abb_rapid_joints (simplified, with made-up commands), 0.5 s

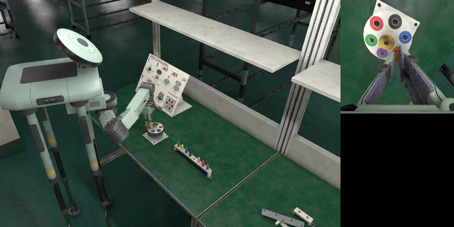R joints 92 107 -61 145 -57 91 99, 463 -51 908, 0 0 -100, -66 -75 0, 8. Torso joints 586. Base. Camera 199 -1408 2013, 22 77 -60, 96 -28 0
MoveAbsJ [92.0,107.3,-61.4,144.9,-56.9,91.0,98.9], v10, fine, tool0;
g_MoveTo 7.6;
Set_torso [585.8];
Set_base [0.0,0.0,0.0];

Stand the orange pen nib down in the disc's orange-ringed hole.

MoveAbsJ [91.9,107.0,-62.4,145.4,-57.9,90.6,98.7], v20, fine, tool0;
g_MoveTo 22.6;
